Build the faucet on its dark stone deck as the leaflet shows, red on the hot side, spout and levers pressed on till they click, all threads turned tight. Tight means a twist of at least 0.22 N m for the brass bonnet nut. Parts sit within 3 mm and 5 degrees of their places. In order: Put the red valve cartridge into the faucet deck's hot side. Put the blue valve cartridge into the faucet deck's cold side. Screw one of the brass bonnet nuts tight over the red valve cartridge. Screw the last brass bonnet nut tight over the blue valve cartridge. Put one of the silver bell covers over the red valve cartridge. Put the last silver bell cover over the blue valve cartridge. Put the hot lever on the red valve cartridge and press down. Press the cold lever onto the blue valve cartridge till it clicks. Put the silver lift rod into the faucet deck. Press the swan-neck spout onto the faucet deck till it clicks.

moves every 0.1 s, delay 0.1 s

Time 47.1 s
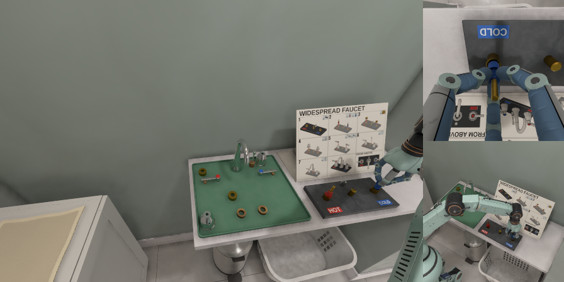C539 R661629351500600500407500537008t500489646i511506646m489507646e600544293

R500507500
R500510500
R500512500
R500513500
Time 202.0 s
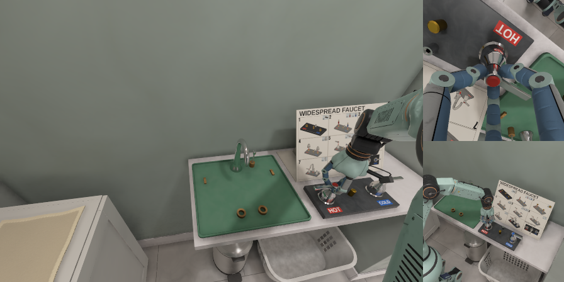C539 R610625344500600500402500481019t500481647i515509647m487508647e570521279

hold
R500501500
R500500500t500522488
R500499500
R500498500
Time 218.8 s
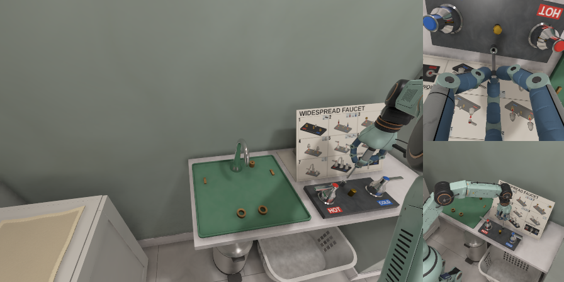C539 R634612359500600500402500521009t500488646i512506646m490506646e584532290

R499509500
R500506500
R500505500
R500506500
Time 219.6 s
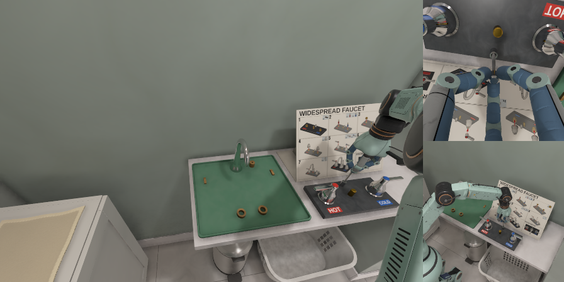C539 R634619359500600500402500521009t500488646i512506646m490506646e584534291

R500509500
R500508500
R500505500
Ri487492492m513494492
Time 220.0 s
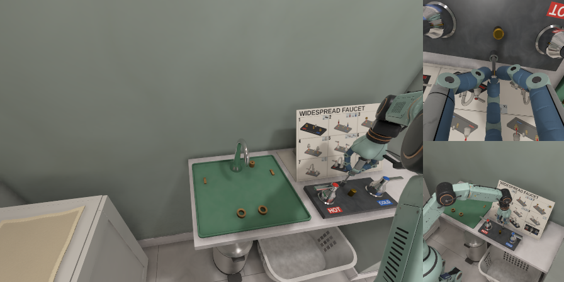C539 R634623359500600500402500521009t500488646i512506646m490506646e585534292

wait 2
R500501500t500505498i493496497m507497497
R500500500t500499500i500500501m500500501
Rt500498500i502501500m498501500
Rt500496500i503502500m497502500
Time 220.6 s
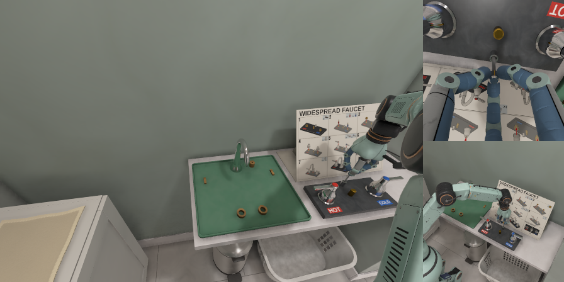C539 R634623359500600500402500521011t500487646i513507647m489506647e585534292

R500499500t500490500i509505499m490506499
R500496500t500487500i511507500m488507500
R500487500t500491500i507505500m490505500
R499479499500499500500m495503500
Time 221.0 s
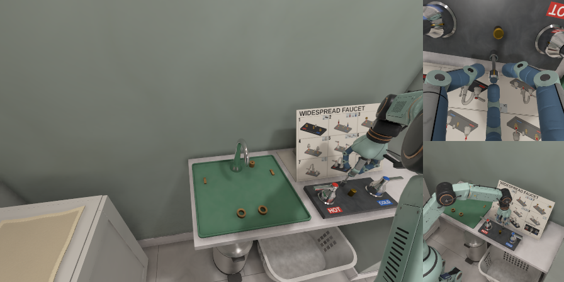C539 R634621359500600500402500521031t500476646i521512646m480512646e585534292

R494479496500497500500
R487482492500493500500
R475488485500488500500
R466493479500485500500
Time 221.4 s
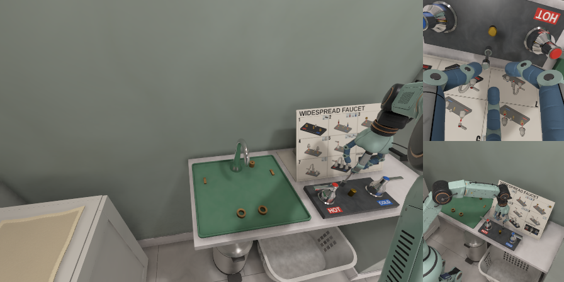C539 R630613356501600500401500514036t500474646i522513646m477513646e581530288

R462497477500483501500
R464500477499483501500
R470503481499487500500
R479505487500492500500
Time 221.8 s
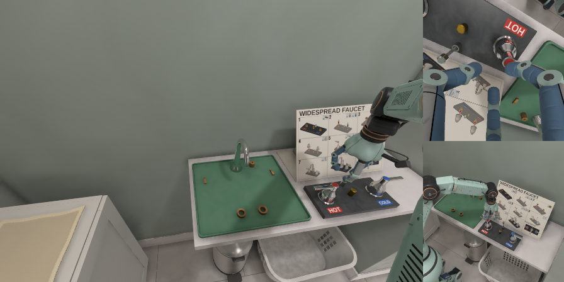C539 R615612347500600500401500489036t500474646i522513646m477513646e571521279

R489511493
R497518498
R500522501
R500522501
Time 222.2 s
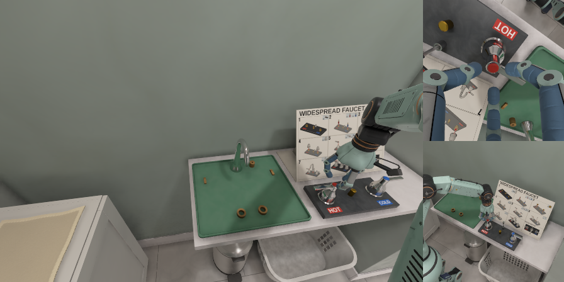C539 R611618344500600500401500484036t500474646i522513646m477513646e568519276

R500519500
R500514500
R500508500
hold
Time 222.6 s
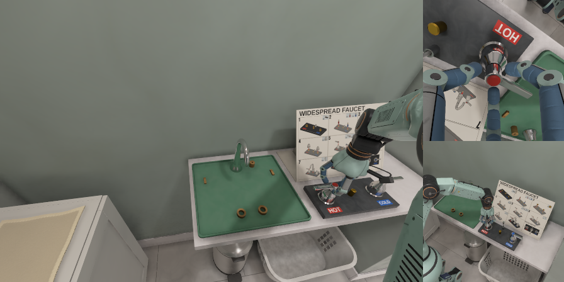C539 R610625344500600500401500485036t500474646i522513646m477513646e570521279

hold
hold
Rt500505500i496498500m504498500
hold
Ri496498500m504498500
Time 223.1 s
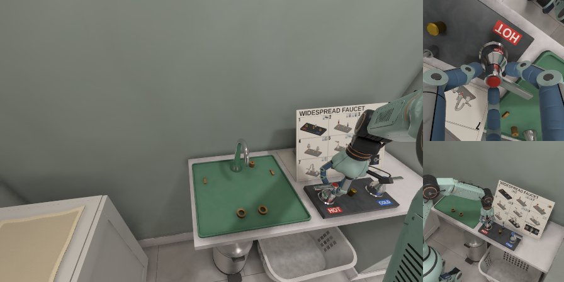C539 R610626344500600500401500485033t500476646i521512646m479513646e570521279

Rt500505500i496497500m504497500
Rt500504500i496498500m504497500
Rt500504500i496498500m504497500
Rt500499500i496498500m504498500
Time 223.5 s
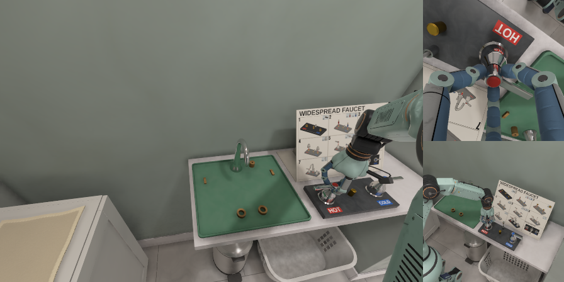C539 R611626344500600500401500485023t500481647i517510647m483510646e570521279

Rt500499500i501500500m504498500
Ri501500500m504498500
Rt500507498i492495497m507496497
Rt500517492i479488488m519489488
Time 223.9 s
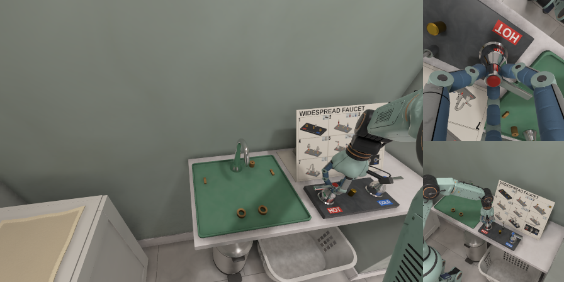C539 R610626344500600500401500485021t500480647i517510647m486508647e570521279

Rt500518491i477487486m520488486
Rt500519490i476485484m523487484
R500498499t500520489i475484482m523487483
R500494499
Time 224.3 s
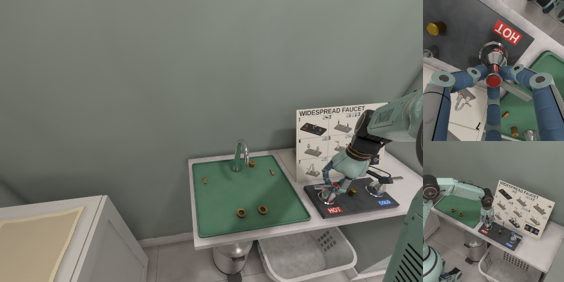C539 R610626344500600500401500485016t500483646i514510646m488507646e570521279

R500490499i476484483
R500488499
R500487500m522487484
R500489500i476483483
